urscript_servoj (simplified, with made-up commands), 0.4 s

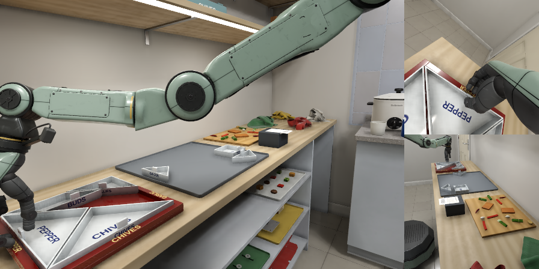R joints -42 54 43 16 -82 -48, 575 526 54, 1 -26 -96, 1 96 -26, 20, tips 20 37 148, 31 76 150, 8 76 150, -13 48 80. Torso joints 619. Base. Camera -2 628 333, 61 -76 -21, -78 -62 -4
servoj([-0.7401, 0.9419, 0.7475, 0.2725, -1.4266, -0.8327])
rq_move(210)
set_thumb([0.020, 0.037, 0.148])
set_index([0.031, 0.076, 0.150])
set_middle([0.008, 0.076, 0.150])
set_ring([-0.013, 0.048, 0.080])
set_torso([0.619])
set_base([0.000, 0.000, 0.0000])

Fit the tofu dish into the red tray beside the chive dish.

servoj([-0.7395, 0.9465, 0.8240, 0.2704, -1.5042, -0.8115])
set_thumb([0.020, 0.036, 0.149])
set_middle([0.008, 0.075, 0.150])
set_ring([-0.013, 0.049, 0.079])
set_base([0.000, 0.000, -0.0003])
